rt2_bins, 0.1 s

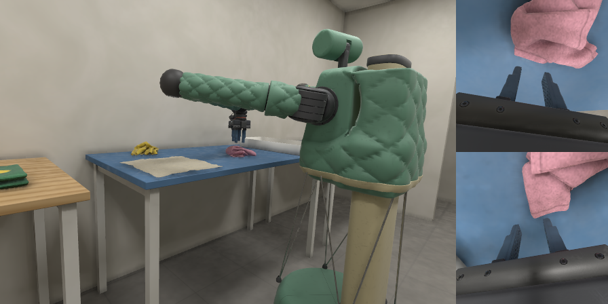R 744 -62 887, 0 -1 -100, 0 100 -1, 38. L 590 67 897, -1 1 -100, -32 -95 0, 36. Base. Camera -431 1152 1040, 71 -69 -14, -69 -72 4

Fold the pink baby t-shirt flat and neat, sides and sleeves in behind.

0 128 129 125 128 128 128 167 128 125 123 127 128 126 172 128 128 128
